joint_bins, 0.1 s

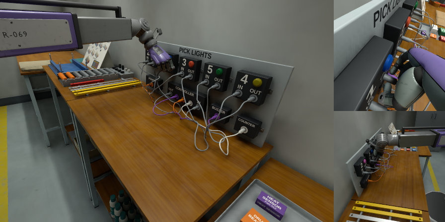R joints -17 92 213 -36 -81 120, 813 115 177, 43 12 -89, -1 -99 -13, 6, tips 18 30 104, 18 66 105, 6 35 84, -9 31 75, -18 31 66. Torso joints 693. Base. Camera 233 -510 390, 61 64 -46, 74 -67 6

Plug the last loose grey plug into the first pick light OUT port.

127 130 121 128 126 128 15 128 128 128 128 128 128 128 128 128 128 128 128 128 128 128 128 128 128 128
